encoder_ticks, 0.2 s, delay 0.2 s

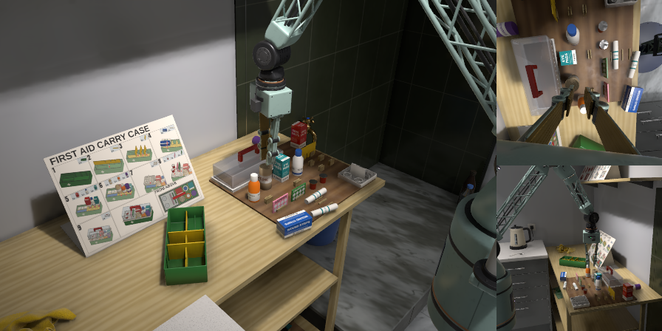R joints -12 36 114 2 30 -66, 708 147 151, 0 2 -100, -97 25 0, 27. Torso joints 165. Camera -123 1015 847, 62 -58 -52, -69 -73 0
1914,2456,3345,2072,2388,1301,27,165

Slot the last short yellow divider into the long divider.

2020,2461,3335,2050,2395,1143,27,165
